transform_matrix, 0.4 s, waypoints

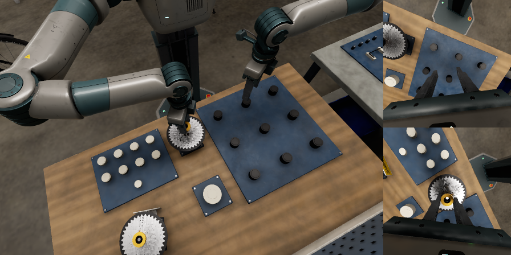R 479 -133 158, 0 0 -100, -84 55 0, 39. L 453 137 202, 0 0 -100, -58 82 0, 61. Base. Camera 797 -178 799, -42 9 -90, 33 94 -6
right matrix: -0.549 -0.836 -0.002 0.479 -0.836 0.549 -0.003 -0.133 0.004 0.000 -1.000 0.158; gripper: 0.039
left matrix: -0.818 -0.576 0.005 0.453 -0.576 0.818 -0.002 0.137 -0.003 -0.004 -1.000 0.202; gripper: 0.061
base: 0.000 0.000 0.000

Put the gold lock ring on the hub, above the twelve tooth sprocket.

right matrix: -0.549 -0.836 -0.002 0.478 -0.836 0.549 -0.003 -0.134 0.004 0.000 -1.000 0.158; gripper: 0.029
left matrix: -0.818 -0.576 0.005 0.454 -0.576 0.818 -0.002 0.136 -0.003 -0.004 -1.000 0.203
